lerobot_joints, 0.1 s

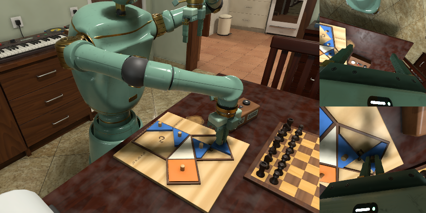R joints 109 4 -112 51 -100 90 -142, 651 -58 41, 0 0 -100, 35 94 0, 12. L joints 128 51 -70 127 -108 140 -148, 358 202 302, 0 0 -100, 0 100 0, 110. Torso joints 190. Base. Camera 869 -690 592, -52 66 -54, 79 61 -1
{"right_j1.pos": 108.9, "right_j2.pos": 3.9, "right_j3.pos": -111.8, "right_j4.pos": 51.1, "right_j5.pos": -100.0, "right_j6.pos": 89.8, "right_j7.pos": -141.7, "right_grip.pos": 11, "left_j1.pos": 128.3, "left_j2.pos": 50.9, "left_j3.pos": -69.7, "left_j4.pos": 127.5, "left_j5.pos": -107.9, "left_j6.pos": 140.3, "left_j7.pos": -148.4, "left_grip.pos": 100, "t1.pos": 190.0, "forward.pos": 0.0, "left.pos": 0.0, "turn_left.pos": 0.0}

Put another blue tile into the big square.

{"right_j1.pos": 109.4, "right_j2.pos": 4.2, "right_j3.pos": -111.7, "right_j4.pos": 51.9, "right_j5.pos": -99.9, "right_j6.pos": 90.0, "right_j7.pos": -141.5, "right_grip.pos": 0, "left_j1.pos": 128.3, "left_j2.pos": 50.9, "left_j3.pos": -69.7, "left_j4.pos": 127.5, "left_j5.pos": -107.9, "left_j6.pos": 140.3, "left_j7.pos": -148.4, "left_grip.pos": 100, "t1.pos": 190.0, "forward.pos": 0.1, "left.pos": 0.2, "turn_left.pos": 0.0}
